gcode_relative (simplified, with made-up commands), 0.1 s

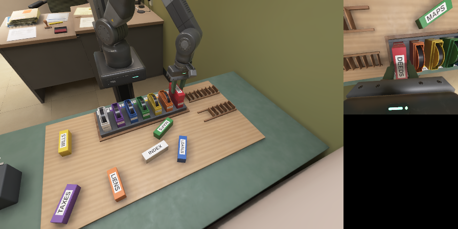R 445 189 107, -2 -11 -99, 2 -99 11, 31. Base. Camera 942 -89 575, -59 31 -75, 42 91 4

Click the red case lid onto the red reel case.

G91 G1 X0.2 Y-1.0 Z-0.3 A2.2 B-0.4 C0.1 S20.9
